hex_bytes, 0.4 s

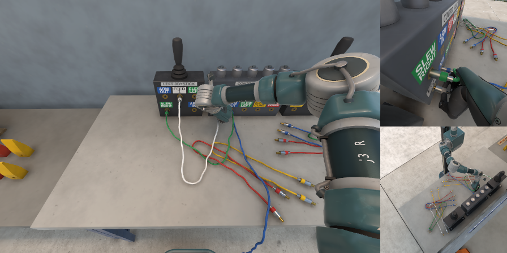R 129 483 525, -15 86 50, 98 18 -1, 2, tips 15 35 106, 18 59 110, 6 45 63, -10 42 56, -22 42 51. Base. Head 0 47. Camera 520, 0 73 68, 100 0 0

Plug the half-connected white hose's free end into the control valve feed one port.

7E880A7F0800800800FFF7E676786C7DD89F8798007F28337FD8028208008008007FB8027FE800800
